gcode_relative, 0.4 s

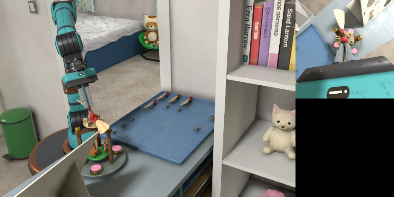R 530 -402 1013, 43 -22 -88, -45 -89 0, 7. Camera 1266 -1148 1494, -49 76 -42, 85 52 -6

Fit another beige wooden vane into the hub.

G91 G1 X1.1 Y0.0 Z-10.7 A-1.0 B-0.8 C-0.1 S0.0
